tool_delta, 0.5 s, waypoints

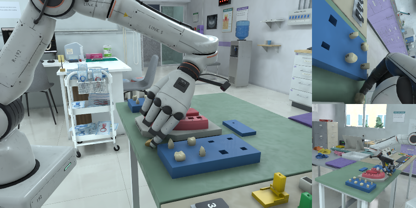R -5 278 595, -48 87 12, -25 -1 -97, 8, tips 22 46 176, 22 87 177, 9 62 100, -14 57 89, -30 56 80. Base. Camera 301, -1 28 96, 100 2 0

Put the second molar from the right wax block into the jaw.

R478501461500500499492t500505499i500496499m500500492r499502492l500502494
